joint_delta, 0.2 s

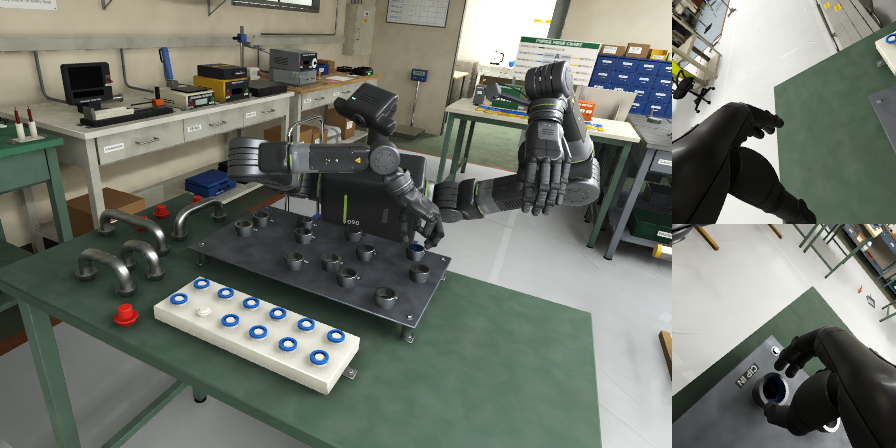R joints 132 11 -80 105 112 -60 8, 349 141 946, 0 0 -100, -2 100 0, 37, tips 15 21 124, 24 72 125, 6 73 125, -10 41 57, -22 41 52. L joints 155 56 -82 91 97 -107 36, 473 315 1134, 0 0 -100, -100 0 0, 96, tips 15 12 123, 21 -106 124, 4 -106 125, -13 -107 122, -28 -104 102. Torso joints 104. Base. Camera 1306 93 1411, -89 -14 -43, -19 98 8

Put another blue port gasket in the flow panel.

R502506508481510483488506t500497500i500503500m500503500r500499505l500499504 B500500500
